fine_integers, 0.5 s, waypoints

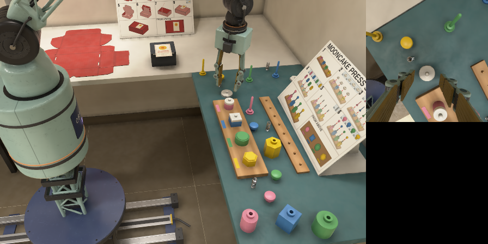R 752 104 865, -1 -1 -100, 79 -61 0, 68. Base. Camera 417 -946 1627, 10 73 -67, 99 -14 0
75197,10428,86512,28172,13810,-180,6842,0,0,0

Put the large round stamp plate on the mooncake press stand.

75241,10518,82610,28247,13814,83,6842,-17,6,1
